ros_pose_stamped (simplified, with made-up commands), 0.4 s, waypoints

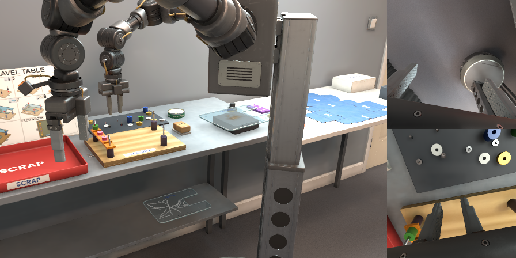R 546 -171 956, 0 0 -100, -75 -66 0, 31. L 396 493 1103, 0 0 -100, 0 -100 0, 110. Base. Camera 7 1233 1453, 14 -92 -36, -99 -16 2
right_pose: {position: {x: 0.5460, y: -0.1708, z: 0.9555}, orientation: {x: -0.911, y: 0.412, z: -0.002, w: 0.001}}
right_gripper: {position: 0.0307}
left_pose: {position: {x: 0.3959, y: 0.4934, z: 1.1026}, orientation: {x: 1.000, y: 0.000, z: 0.000, w: 0.000}}
left_gripper: {position: 0.1100}
base: {forward: 0.0000, left: 0.0000, turn_left: 0.000}

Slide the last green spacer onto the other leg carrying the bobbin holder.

right_pose: {position: {x: 0.4950, y: -0.3237, z: 0.9089}, orientation: {x: -0.911, y: 0.412, z: 0.000, w: -0.001}}
left_pose: {position: {x: 0.3960, y: 0.4939, z: 1.1023}, orientation: {x: 1.000, y: 0.000, z: 0.000, w: 0.000}}
base: {forward: 0.0002, left: 0.0000, turn_left: 0.000}
